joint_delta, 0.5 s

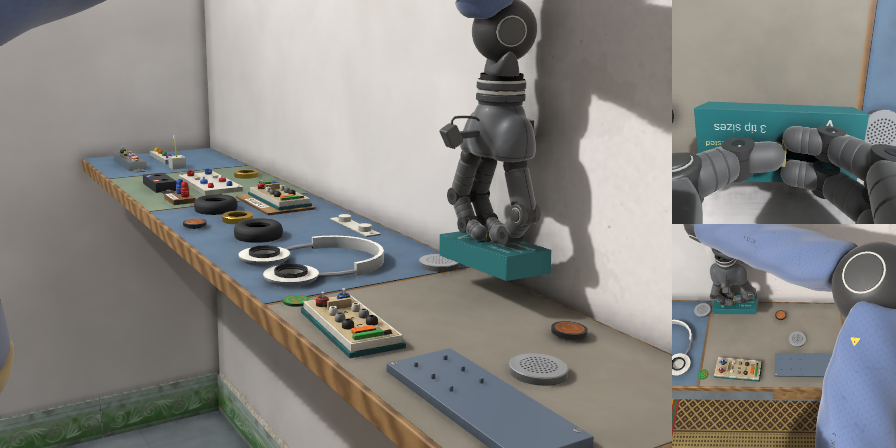R joints 118 -9 -112 79 -69 32 67, 736 286 71, 0 1 -100, -37 93 1, 0, tips 0 -11 158, 15 8 160, -15 9 160. Torso joints 456. Camera 473 -696 361, 6 96 -26, 100 -6 0

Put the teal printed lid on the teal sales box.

R504509508517497497508500t500505497i500495498m500495498
